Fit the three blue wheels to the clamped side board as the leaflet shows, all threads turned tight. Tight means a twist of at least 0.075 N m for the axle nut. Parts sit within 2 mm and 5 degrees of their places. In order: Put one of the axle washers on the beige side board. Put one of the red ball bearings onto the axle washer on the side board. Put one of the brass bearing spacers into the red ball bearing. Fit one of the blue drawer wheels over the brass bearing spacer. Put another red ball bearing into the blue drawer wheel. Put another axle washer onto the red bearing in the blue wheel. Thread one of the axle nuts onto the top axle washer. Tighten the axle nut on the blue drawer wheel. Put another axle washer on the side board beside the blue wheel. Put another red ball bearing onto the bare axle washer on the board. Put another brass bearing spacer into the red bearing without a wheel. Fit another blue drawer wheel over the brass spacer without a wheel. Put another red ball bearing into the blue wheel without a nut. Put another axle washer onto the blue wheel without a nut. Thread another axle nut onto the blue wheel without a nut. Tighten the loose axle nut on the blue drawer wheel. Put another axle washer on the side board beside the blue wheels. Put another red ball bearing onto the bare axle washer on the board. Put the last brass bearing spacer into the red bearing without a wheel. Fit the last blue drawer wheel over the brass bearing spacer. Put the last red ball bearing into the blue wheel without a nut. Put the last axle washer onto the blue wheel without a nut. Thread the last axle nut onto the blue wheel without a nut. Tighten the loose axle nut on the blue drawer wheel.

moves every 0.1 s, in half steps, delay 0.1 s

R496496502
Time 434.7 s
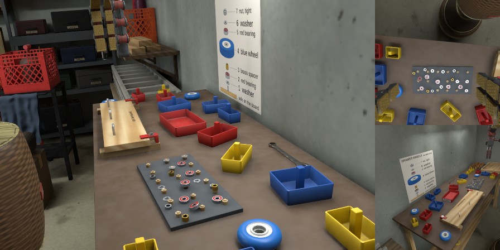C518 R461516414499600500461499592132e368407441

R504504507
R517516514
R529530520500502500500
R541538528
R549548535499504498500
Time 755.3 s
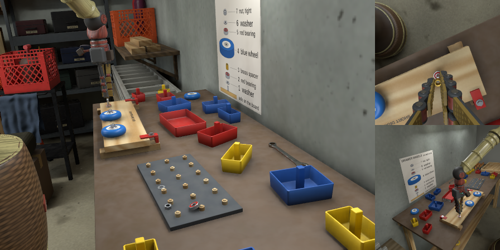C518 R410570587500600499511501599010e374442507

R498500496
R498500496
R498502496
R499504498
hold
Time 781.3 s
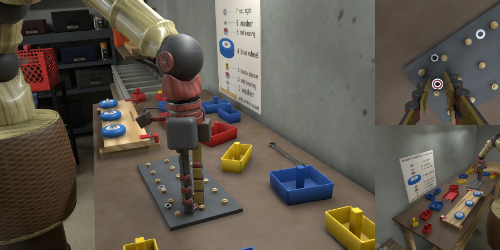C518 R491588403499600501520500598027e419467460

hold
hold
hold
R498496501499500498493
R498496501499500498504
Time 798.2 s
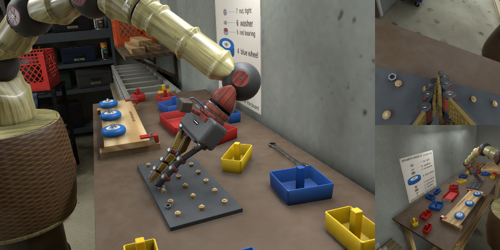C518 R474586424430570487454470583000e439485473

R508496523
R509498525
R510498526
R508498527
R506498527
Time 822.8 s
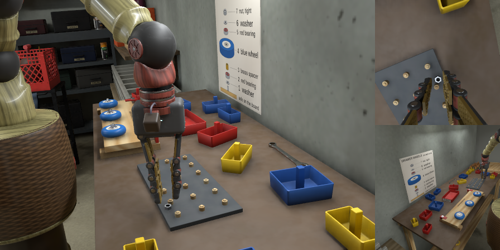C518 R479582404499600501400499501021e411457462

R498498501
hold
hold
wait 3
R496496505
hold
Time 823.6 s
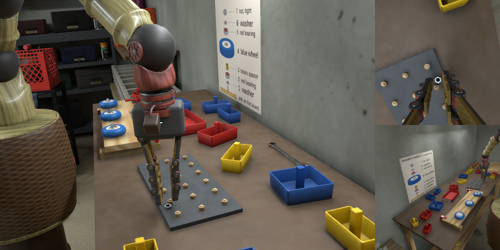C518 R479583404499600501400499501018e411458461

hold
hold
R496504502
R496512502
R496516502
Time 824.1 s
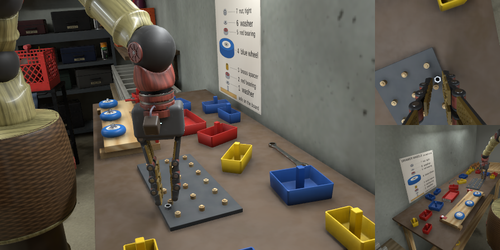C518 R479584404499600501400499501018e411458462

R498514501
R498510501
R496506502
hold
R498498501
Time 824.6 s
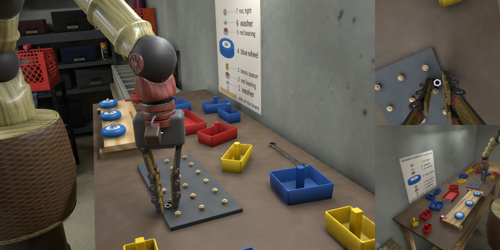C518 R479588404499600501400499501018e412460461

hold
hold
R497496499499500498489
hold
hold
hold
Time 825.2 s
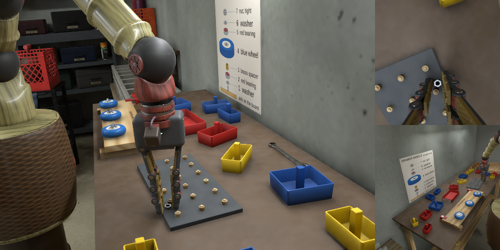C518 R479588404500600501400500501018e412460461

hold
hold
R496496502
hold
hold
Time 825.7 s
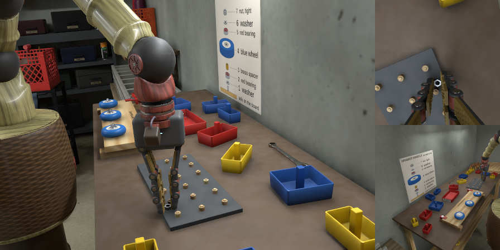C518 R479588404500600501400500501012e412460461

hold
R498472501
R497448504500498500500
R494420510500490500500
R487412523501480502500
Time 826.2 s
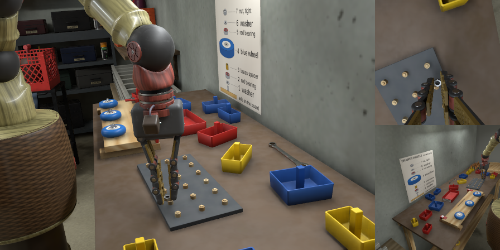C518 R479581405500600501400500499012e411457462

R481412545500474500500
R470428569500472500500
R462450589501472502500
R460468597501472502500
R459486600501474502500
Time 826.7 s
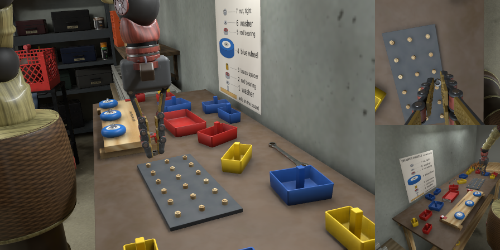C518 R473563421500600500403500475012e401442474

R458494603503474501500
R457498604503472501500
R457496604503472501500
R457496604501472502500
R457496604501472502500
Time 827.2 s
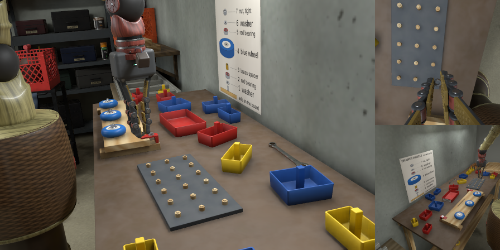C518 R462562448500600500412500452012e390432490

R457498604503472501500
R457498604503474501500
R458498603502474499500
R458496603502472499500
R458496603503472501500
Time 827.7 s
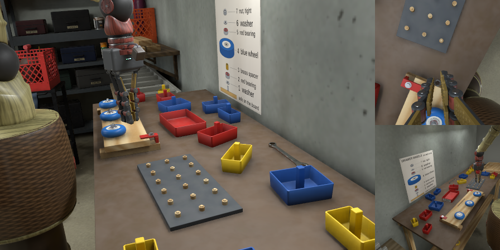C518 R452562476500600499427499431012e379425504

R457498604503472501500
R457498604503474501500
R458496603503474501500
R459496605503472501500
R459498605503472501500
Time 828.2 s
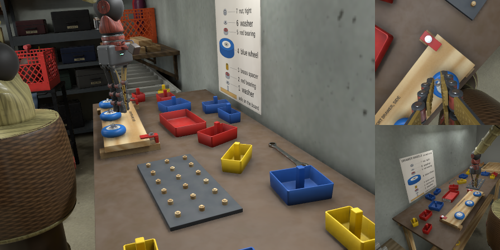C518 R441562503499600499447499415012e366422513

R458498603503472501500
R458496603503472501500
R458496603503474501500
R460498602503474501500
R460498602503472501500
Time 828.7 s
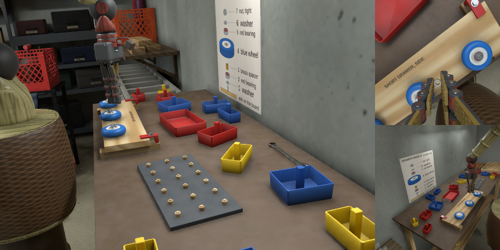C518 R431562531500600498470498405012e357421518

R458496603504472503500
R459496605505472502500
R461498604505474502500
R460498602503474501500
R460498602503472501500
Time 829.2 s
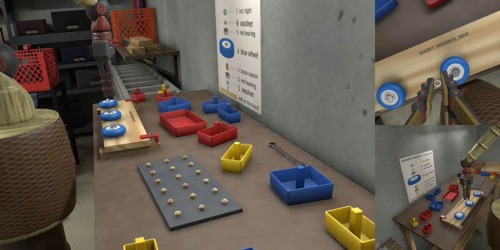C518 R420562558500600498495498400012e355421521

R458502603504472503500
R459508600504474503500
R466516587504476503500
R472522570503480501500
R483528544503486501500
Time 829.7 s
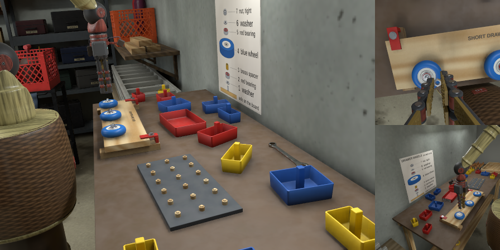C518 R411565584500600498519498402012e359422529

R492528518503490501500
R499516503
hold
hold
hold
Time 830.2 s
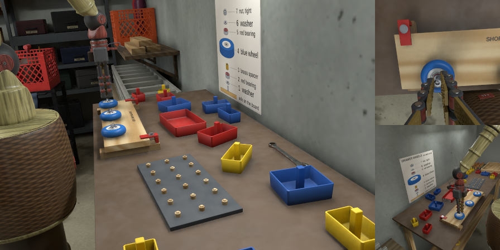C518 R409570588499600499525499403012e363424535

R500498500
hold
R501498497
R502498495
hold
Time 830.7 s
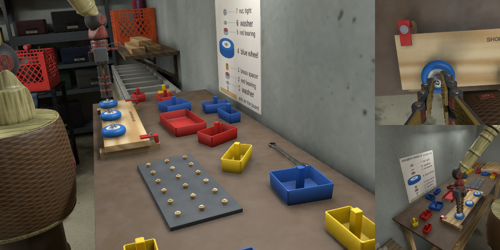C518 R410570588499600499525499403012e363424535

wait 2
R499498498
R499500498
R499502498
hold
R498502496
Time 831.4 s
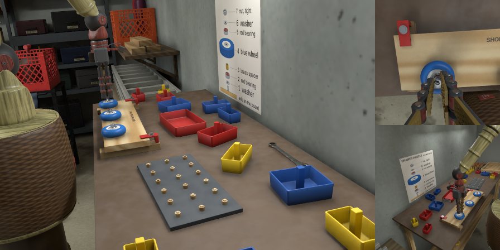C518 R410571588499600499525499403012e364424535

R498504496
hold
hold
hold
hold
R498496496
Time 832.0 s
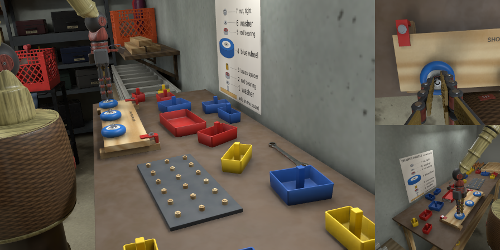C518 R410572588500600499525499403012e364424536

hold
hold
R498498496
R498500496
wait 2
R498500496500544500504
R497500495500586500500
R497500495500604500500
R497500495500606500500
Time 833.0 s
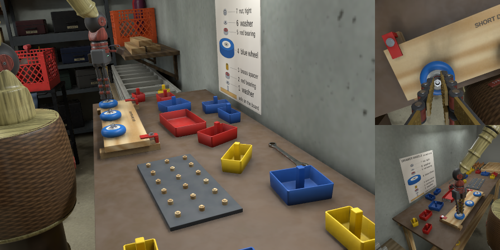C518 R410572588500600499485499401012e364424536

R497500495500606500500
R497500495501606502500
R495500496501606502500
R496500497500606500500
R496500497500606500500
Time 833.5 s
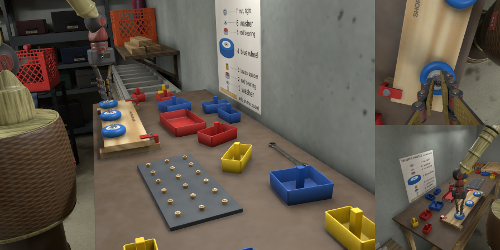C518 R410572587500600500410500456012e364424535

R496500497500606500500
R496500497501606502500
R496500497501606502500
R496500497501606502500
R496500497500606500500
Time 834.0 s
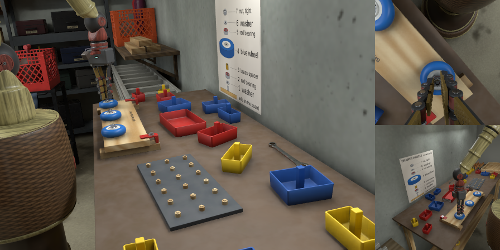C518 R410572587500600500413500549012e364424535

R496500497500606500500
R496500497501606502500
R498500496501606502500
R498500496500606500500
R498500496500606500500
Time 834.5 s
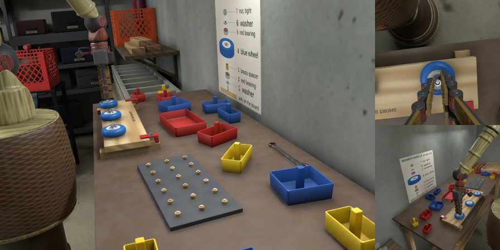C518 R410572588500600499491501600012e364424536

R498500496500606500500
R498500496500606500500
R498500496500606500500
R498500496500606500500
R498500496500606500500
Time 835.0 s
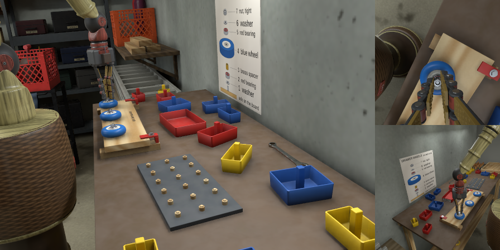C518 R410572588500600499577501564012e364424536

R498500496500606500500
R498500496500606500500
R498500496500606500500
R498500496500598500500
R498500496500562500500
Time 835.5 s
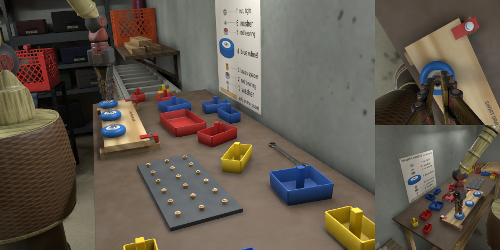C518 R410572588499600499596500474012e364424536

R498500496500524500500
hold
hold
R498500496500500500510
R498500496500500500508
hold
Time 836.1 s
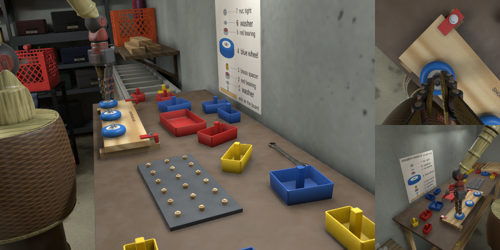C518 R410572588499600499590500456012e364425536

R497498495500492500500
R498496496502456499500
R499496498502416499500
R499496498500396500500
R499496498500392500500
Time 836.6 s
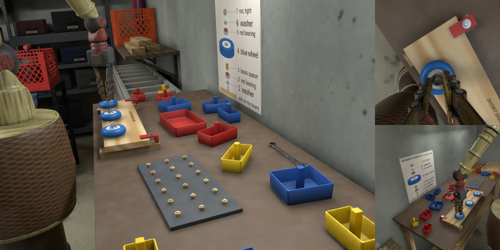C518 R409572587500600499599500487020e364424536

R499496498500392500500
R500498496500392500500
R500496496500390500500
R499496498500390500500
R499496498500392500500
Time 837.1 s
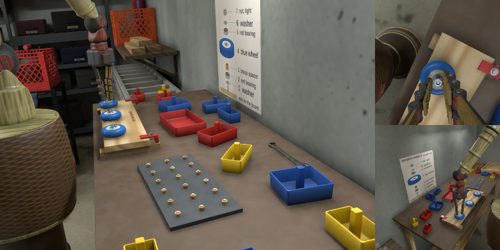C518 R409572587500600499565501576020e364424536

R499498498500392500500
R499498498500390500500
R499498498500390500500
R498496496500392500500
R500496496500392500500
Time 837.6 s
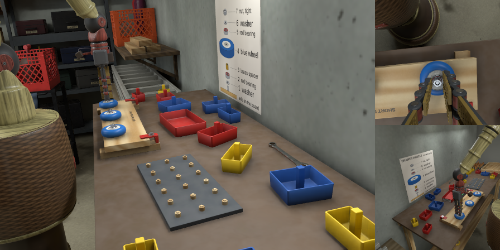C518 R409572588500600500470500595020e364424536

R500496496500392500500
R499498498500390500500
R499498498500390500500
R499498498500392500500
R499496498500392500500
